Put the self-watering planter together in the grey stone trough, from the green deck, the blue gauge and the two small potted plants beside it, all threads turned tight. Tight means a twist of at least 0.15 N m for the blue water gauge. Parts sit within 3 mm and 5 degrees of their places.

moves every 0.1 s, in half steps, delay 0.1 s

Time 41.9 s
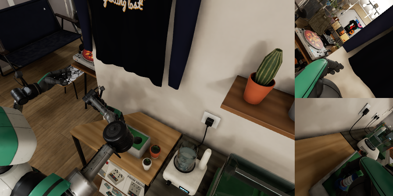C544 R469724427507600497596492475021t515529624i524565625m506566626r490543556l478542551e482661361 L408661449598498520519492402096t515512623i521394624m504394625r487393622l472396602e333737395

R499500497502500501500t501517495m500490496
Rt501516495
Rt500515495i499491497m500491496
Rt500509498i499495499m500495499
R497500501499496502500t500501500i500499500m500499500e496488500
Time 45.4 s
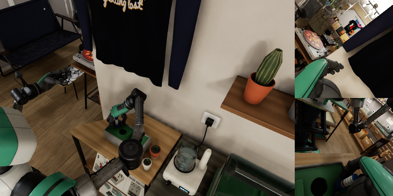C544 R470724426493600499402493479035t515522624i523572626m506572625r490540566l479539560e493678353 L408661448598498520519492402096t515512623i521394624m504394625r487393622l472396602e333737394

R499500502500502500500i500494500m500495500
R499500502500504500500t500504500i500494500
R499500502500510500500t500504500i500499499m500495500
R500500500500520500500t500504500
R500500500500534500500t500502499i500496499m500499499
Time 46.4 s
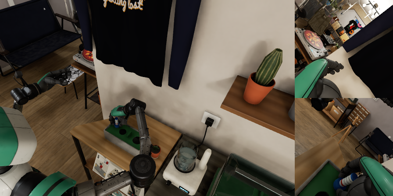C544 R470724426495600503413495549020t514530623i525566625m505565624r490540563l479539557e505678336 L408661448598498519519492402096t515512623i521394624m504394625r487393622l472396602e333737395

R497498498502596501500t505531487i496480493m500486494l500500498
R497498498502586501500t505527490i497483495m500489496r500500497l500500498
R497498501500580500500t504523492i498486496m500491496l500500498
R496498500500578500500t504519494i499488496m500493497r500501497l500501498e495460501
R496500500500578500500t503516495i499490497m501494498l500501498
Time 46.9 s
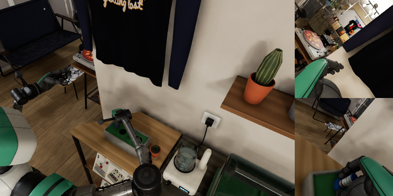C544 R470724426499600506475494597021t514529624i524565626m505564625r490540559l479540553e509669323 L408661448598498519519492402096t515512623i521394624m504394625r487393622l472396602e333737394

R496500500498582499500t503513496i499491497m501495498r500501498l500501498
R496500502498598499500t504513497i498491498r500501499e477474554
R496500502499612497500l500501499
R495498504499618497500t505519494i498489497m499493497r499501499
R495500504498620496500t505520494r499501499e434490610
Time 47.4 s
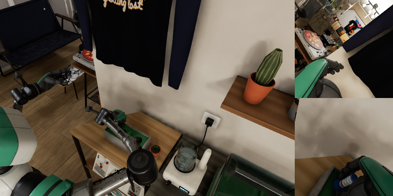C544 R470724426503600506556493583023t514527624i524565626m506565625r490542557l478542551e505662332 L408661448598498520519492402096t515512623i521394624m504394625r487393622l472396602e333737395

R497500505497620498500r500501499
R497498505497620498500e419506600
R497500505497620498500e406486590
R497498505497610498500e401466576
R495496504499568497500
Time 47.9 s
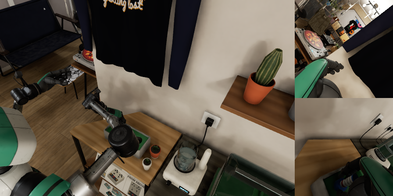C544 R469724427506600499600494493022t513528624i524564625m505565624r490543556l478542551e487661357 L408661448598498520519492402096t515512623i521394624m504394625r487393622l472396602e333737394

R496496502498526499500t507520494m501492498
hold
hold
R497498501500498500500t505513497i498492498m500493498e496490500
R498498499500496500500t501504499i499498499m500498499e499490497
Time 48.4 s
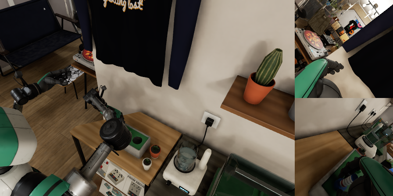C544 R469724427506600498596493473022t513529624i525565626m506566625r490543556l478542551e479658362 L408661448598498520519492402096t515512623i521394624m504394625r487393622l472396602e333737395

R498498499500492500500t499500500i500501500m500501500
R498498499497484501500t500499500i500501500m500502500
R498498499497468501500t500498500i500501500m500502500
R498500499500448500500t500498500i500502500m500502500
R499500497500422500500t501495500i500506500m500505500r500499502l500499501e546476451
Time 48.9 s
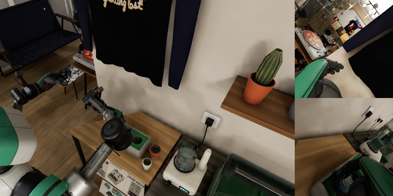C544 R469724427507600498599493490027t513526624i525568626m506569626r490543556l478542551e481656360 L408661448598498519519492402096t515512623i521394624m504394625r487393622l472396602e333737395

R502498497500402500500i499505500m500504500r500499504l500498504
R503500495500392500500t502497500m500501499l501497504e571486417
R503500495501388503500i499500499r500499506l501499505
R502500497501388503500m500499500e568508403
R502500497502390501500r500500503l500500503
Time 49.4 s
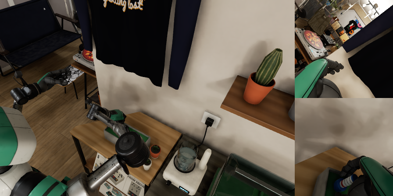C544 R469724426505600504569494572035t514522624i524572625m506572625r490541562l479539556e496652343 L408661448598498519519492402096t515512623i521394624m504394625r487393622l472396602e333737394

R501500498502396501500r500500502e544518419
R504500498501404503500r500500502l500500502
R504500500501414503500
R504496500502422501500r500499502
R503498502502426501500
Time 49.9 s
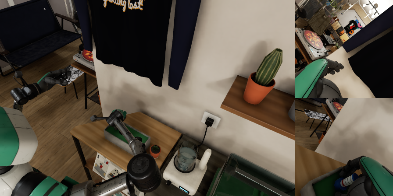C544 R469724426501600506491494599035t515522624i523572625m506572625r490541565l478540559e506657325 L408661448598498519519492402096t515512623i521394624m504394625r487393622l472396602e333737395

R505498503501426503500e512560503
R505500503501422503500e511582513
R503500502501418503500e501588529
R502502501501408503500
R502500501499398502500
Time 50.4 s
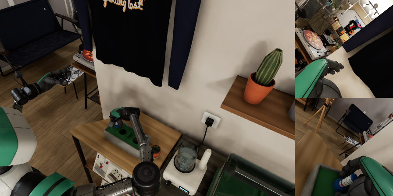C544 R470724426497600505429494571035t515522624i523572625m506572625r490540566l478540559e509672326 L408661448598499520519492402096t515512623i521394624m504394625r487393622l472396602e333737394

R501500503499390502500
R498500503499388502500
R499500502499418502500
R498498499500462500500
hold
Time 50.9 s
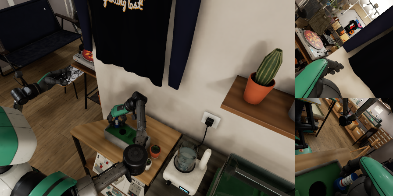C544 R470725427492600501400492496035t515522624i523572625m506572625r490540566l478540559e497680348 L408661449598498520519492402096t515512623i521394624m504394625r487393622l472396602e333737394

hold
R500500500
hold
Rt500503500i500498500m500496500
R501500498500502500500t500509500i500492500m500495500
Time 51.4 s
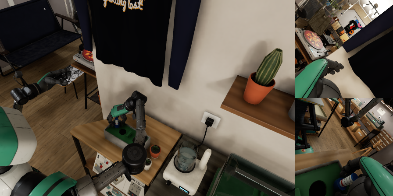C544 R470724427493600501400493495035t515522624i523572625m506572625r490540566l478540559e496680349 L408661448598498520519492402096t515512623i521394624m504394625r487393622l472396602e333737394

R499500497500504500500i500490500m500495500
R499500497500510500500t500503500i500496500m500495500
R500498500500518500500t501502499i500500499m500498499e514492480
R501500498500534500500t503520493i499493497m500491496r500501498l501500499
R501500498500554500500t505535486i498484495m499485493r500500497l501500497
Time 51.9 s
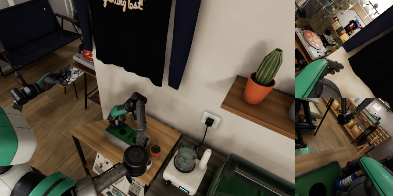C544 R470724426493600501400493504025t514527624i524567625m506567625r490540566l478540559e498679347 L408661448598498519519492402096t515512623i521394624m504394625r487393622l472396602e333737394

R499498497498584499500t504531488
R498498496500604500500t504533486i497483495m499484493r500500497e547480407
R497498498502602501500t504529488i497485495m500486494r500500497l500500498
R497498498502594501500t504532486i497483494m500484493l500500498e521456438
R497498498500588500500t505535483i497481493m500483492r500500497l500500498
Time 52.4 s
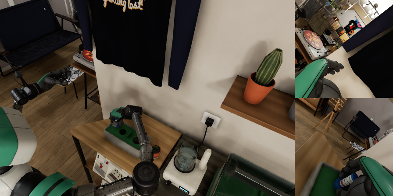C544 R470725426497600505432494573021t515530624i524566625m506566625r491540562l479540555e508676328 L408661448598498519519492402096t515512623i521394624m504394625r487393622l472396602e333737394

R496498500500584500500t505536482m499482492l500501498
R496498500500580500500t505535483m499483492r500500497l500501498
R496498500500582500500t505535484r500501497l500501498e493466508
R497498501501586498500
R496498502499592497500t504533485i498482494m500484493r499501499l500501498
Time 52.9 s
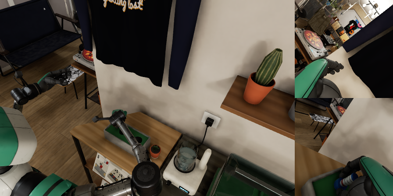C544 R470724426500600506499494600020t514530623i523566625m505566625r491540558l479541552e509666323 L408661448598498519519492402096t515512623i521394624m504394625r487393622l472396602e333737394

R496498502499604497500t504531486i498483494r499501499e469476570
R498498503499612497500t505531487i498484495
R501498503499602497500t508530488m500483493r500502499
R500498500498582496500t511530488e453490574
R501498498498554496500t515529488i498487496
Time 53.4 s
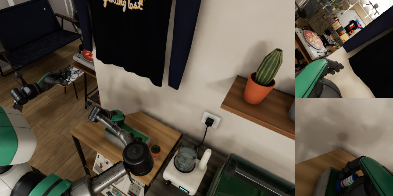C544 R469724427504600505575493565019t506531623i524564624m506567625r490542556l478542551e501662340 L408661449598498520519492402096t515512623i521394624m504394625r487393622l472396602e333737394

R501498498500494500500t517528489i498489496m499484493
Rt518528489
R502498497t518528489
R500500500500502500500i497487496m499484494
hold
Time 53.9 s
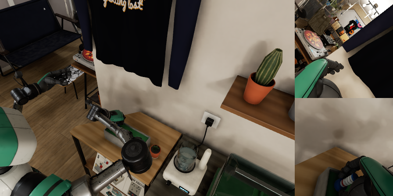C544 R469724426505600505577493564020t509530623i525565625m506567625r490543556l478542551e499661342 L408661448598498520519492402096t515512623i521394624m504394625r487393622l472396602e333737394

Rt514525491i497489497m500487495
Rt506511498i499496499m500494498
R499500497t499500500i500501500m500500499
R498498499t500499500i500501500m500501500
R498494499t501498500i500502500m500501500
